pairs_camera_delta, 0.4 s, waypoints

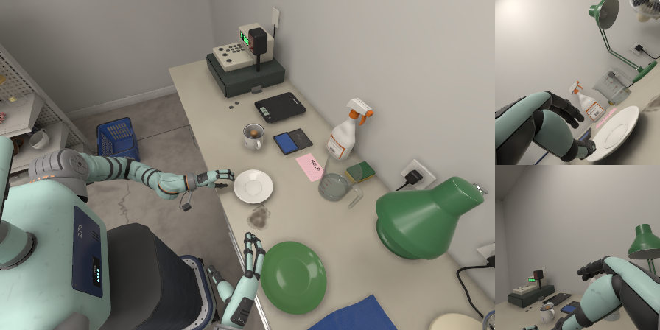R -32 172 427, -33 -48 81, 76 -65 -8, 81, tips 13 -10 103, 18 89 104, 3 90 105. L -69 61 801, 73 22 64, -62 61 50, 30, tips 13 -18 104, 18 -61 105, 4 -60 105. Camera 757, -2 -58 -82

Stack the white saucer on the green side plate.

R: position x=+1 y=+0 z=+0 | L: position x=+5 y=+20 z=+10 rotation rx=+2.0 ry=+2.0 rz=+1.6 thumb thumb_x=+0 thumb_y=+0 thumb_z=+0
